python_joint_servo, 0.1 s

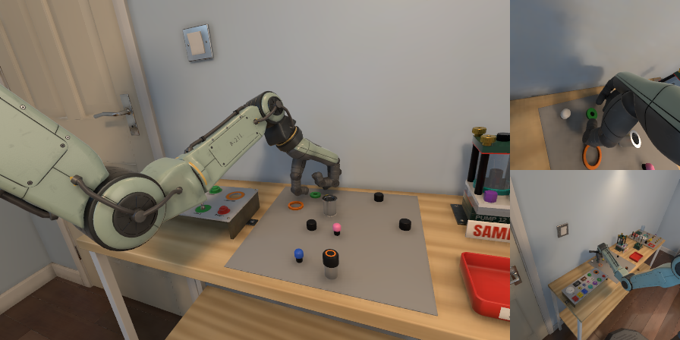R joints -10 28 79 -21 -76 35, 750 67 10, -1 0 -100, 91 -42 -1, 22, tips 23 27 129, 23 85 130, 8 52 89, -13 48 79. Torso joints 588. Camera 244 -344 333, 57 74 -35, 76 -64 -12
arm.servo_j([-0.182, 0.486, 1.377, -0.364, -1.335, 0.603])
arm.gripper.move(0.022)
arm.move_thumb(0.023, 0.027, 0.129)
arm.move_index(0.023, 0.085, 0.130)
arm.move_middle(0.008, 0.052, 0.089)
arm.move_ring(-0.013, 0.048, 0.079)
torso.move(0.588)

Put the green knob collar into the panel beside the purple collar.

arm.servo_j([-0.185, 0.475, 1.362, -0.370, -1.304, 0.615])
arm.move_thumb(0.023, 0.026, 0.130)
arm.move_middle(0.008, 0.052, 0.090)
